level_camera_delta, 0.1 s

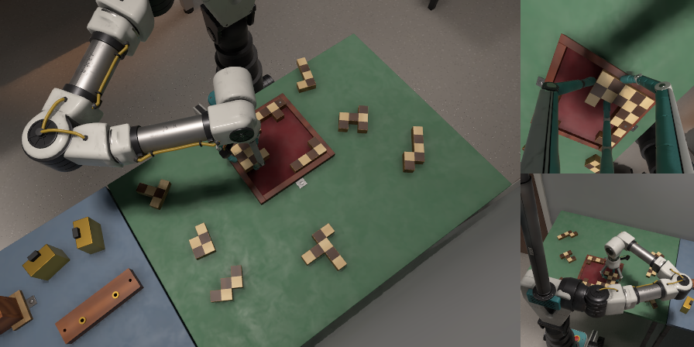R -92 929 439, 0 100 -2, -58 2 81, 53, tips 0 -32 200, 32 17 200, -27 14 200. Base. Camera 961, -6 92 39, 100 7 0

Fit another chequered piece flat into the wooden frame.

R501505500500500500485t500504499i481496496m520494495 B500500500
